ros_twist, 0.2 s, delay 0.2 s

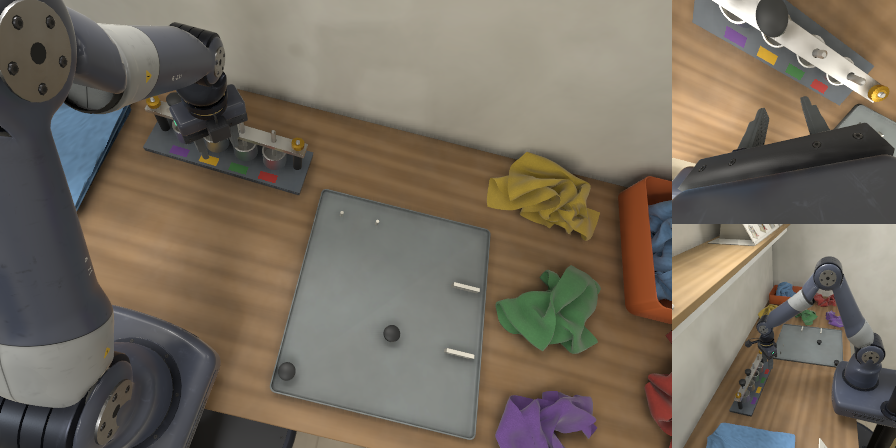R 499 34 153, 0 1 -100, 73 -68 0, 48. Base. Camera 140 -228 812, 39 1 -92, 28 -95 11

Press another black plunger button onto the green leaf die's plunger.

twist: {linear: {x: -0.217, y: -0.160, z: -0.001}, angular: {x: 0.00, y: 0.00, z: 0.00}}
gripper: {position: 0.048}
cmd_vel: {linear: {x: 0.000, y: 0.000}, angular: {z: 0.00}}
